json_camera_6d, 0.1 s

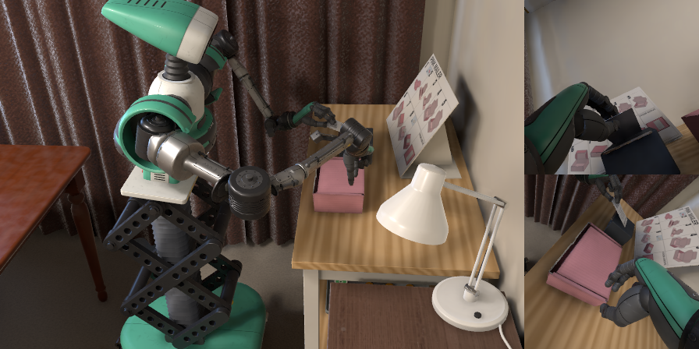R 253 6 1616, 6 85 53, 21 -53 82, 28, tips 15 25 124, 24 69 125, 6 69 125, -10 40 66, -21 39 59. L 234 -175 1951, 88 43 -21, -25 79 56, 0, tips 15 -42 124, 23 -53 125, 6 -52 125, -10 -42 57, -22 -42 51. Base. Camera 1798, -5 -85 -52
{"right": {"position": [0.253, 0.006, 1.616], "rotation": [-0.976, -0.061, 0.211, 0.210, -0.529, 0.822], "gripper": 0.028, "thumb": [0.015, 0.025, 0.124], "index": [0.024, 0.069, 0.125], "middle": [0.006, 0.069, 0.125], "ring": [-0.010, 0.040, 0.066], "little": [-0.021, 0.039, 0.059]}, "left": {"position": [0.234, -0.175, 1.951], "rotation": [-0.410, 0.434, -0.802, -0.254, 0.790, 0.557], "gripper": 0.000, "thumb": [0.015, -0.042, 0.124], "index": [0.023, -0.053, 0.125], "middle": [0.006, -0.052, 0.125], "ring": [-0.010, -0.042, 0.057], "little": [-0.022, -0.042, 0.051]}, "base": [0.000, 0.000, 0.000]}

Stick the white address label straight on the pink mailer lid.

{"right": {"position": [0.253, 0.006, 1.616], "rotation": [-0.976, -0.060, 0.211, 0.210, -0.529, 0.822], "gripper": 0.029, "thumb": [0.015, 0.025, 0.124], "index": [0.024, 0.069, 0.125], "middle": [0.006, 0.069, 0.125], "ring": [-0.010, 0.040, 0.066], "little": [-0.021, 0.038, 0.059]}, "left": {"position": [0.206, -0.200, 1.939], "rotation": [-0.420, 0.438, -0.795, -0.221, 0.800, 0.558], "gripper": 0.000, "thumb": [0.016, -0.054, 0.120], "index": [0.022, -0.047, 0.123], "middle": [0.005, -0.045, 0.122], "ring": [-0.010, -0.043, 0.056], "little": [-0.021, -0.042, 0.051]}, "base": [0.000, 0.000, 0.000]}
